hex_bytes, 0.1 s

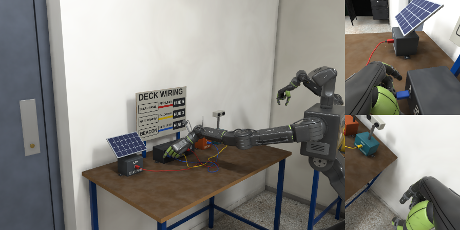R 768 408 2131, 0 100 -1, -81 0 58, 17, tips 15 24 124, 15 70 126, 7 44 74, -10 40 66, -21 39 60. L -11 638 1726, -47 78 41, 66 1 75, 54, tips 13 1 124, 15 -93 125, 6 -43 74, -10 -41 63, -22 -39 58. Base. Camera 692, 0 23 97, 100 0 0

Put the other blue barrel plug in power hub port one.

800800800800800800D2A80080080080080080080080080080080080080080080080080080080080080069D80E80380B80080080080180080F800800800800800800800800800
